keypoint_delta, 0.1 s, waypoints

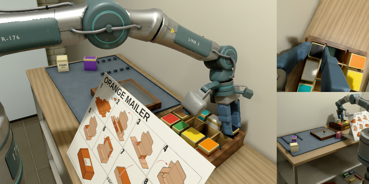R 323 483 577, 24 93 -28, -77 0 -64, 37. Base. Camera 565, 2 51 86, 100 -4 0

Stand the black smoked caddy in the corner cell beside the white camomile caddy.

R500500499474500478529500524 B500500500
